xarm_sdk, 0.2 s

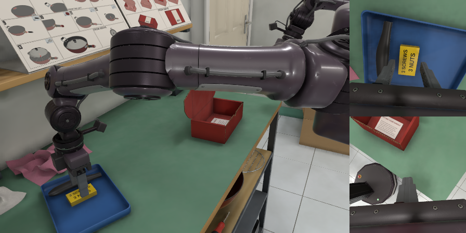R 428 -297 176, 21 39 -90, 80 -60 -8, 0. L 542 494 41, 2 1 -100, -100 8 -2, 51. Base. Camera -52 694 512, 65 -61 -44, -70 -71 -5
right.set_servo_cartesian([427.5, -297.3, 176.4, -175.1, -25.8, 50.9])
right.set_gripper_position(0)
left.set_servo_cartesian([542.4, 493.8, 41.2, -178.9, 0.9, -94.7])
left.set_gripper_position(395)
base.move(0.0, 0.0, 0.0)

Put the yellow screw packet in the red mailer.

right.set_servo_cartesian([427.3, -297.2, 176.5, -175.1, -25.9, 50.9])
right.set_gripper_position(12)
left.set_servo_cartesian([542.1, 491.7, 19.1, -179.8, 0.4, -94.5])
base.move(0.1, 0.0, 0.0)
